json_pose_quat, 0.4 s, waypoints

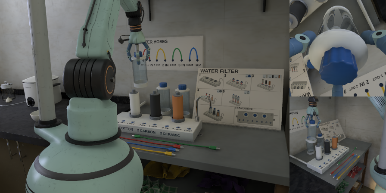R 506 349 341, 12 8 -99, 71 69 14, 72, tips 0 -43 146, 38 23 146, -38 22 146. Base. Camera -372 -605 495, 66 70 -27, 71 -70 -6
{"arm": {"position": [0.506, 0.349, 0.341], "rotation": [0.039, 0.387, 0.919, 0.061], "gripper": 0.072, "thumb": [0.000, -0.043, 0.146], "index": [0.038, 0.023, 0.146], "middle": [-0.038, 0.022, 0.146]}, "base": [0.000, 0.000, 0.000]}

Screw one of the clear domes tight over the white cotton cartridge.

{"arm": {"position": [0.448, 0.338, 0.358], "rotation": [0.002, 0.487, 0.873, 0.006], "gripper": 0.057, "thumb": [0.000, -0.014, 0.136], "index": [0.002, -0.001, 0.130], "middle": [-0.002, 0.001, 0.130]}}
